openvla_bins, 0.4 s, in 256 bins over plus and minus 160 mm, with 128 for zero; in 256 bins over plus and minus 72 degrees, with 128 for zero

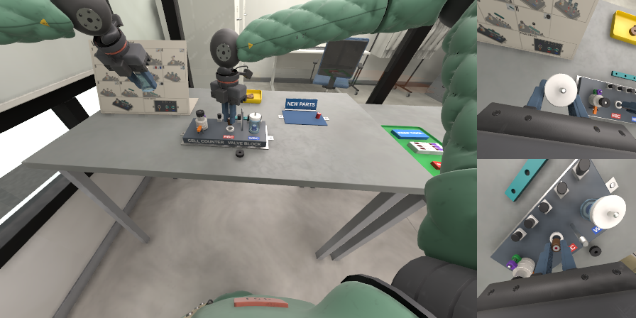R -32 -143 570, 0 72 70, 82 40 -41, 16. L -300 -244 517, 4 27 96, 100 5 -5, 38. Camera 1228, 0 -72 -69

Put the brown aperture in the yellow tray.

131 80 156 128 131 131 0 128 128 128 128 128 128 75
